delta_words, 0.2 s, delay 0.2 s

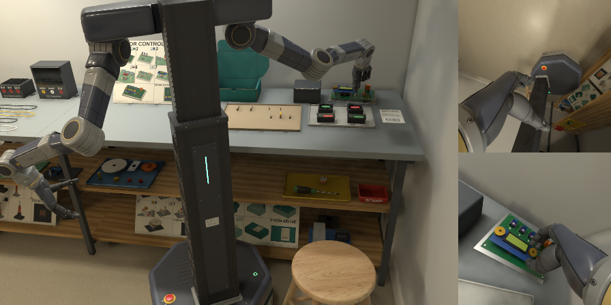R 525 681 1709, 0 100 0, 31 0 95, 29, tips 15 25 125, 24 69 126, 6 68 125, -10 40 66, -21 39 59. L -576 797 1131, 77 38 52, 7 -85 52, 96, tips 15 12 123, 21 -106 124, 4 -106 125, -13 -107 122, -28 -104 102. Base. Camera 1545, -3 50 87, 100 6 0

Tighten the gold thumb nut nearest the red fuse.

R right 1 up 1 ccw 1 close 7t500506500i500494500m500495500r500500500l500500500 L right 0 B500500500
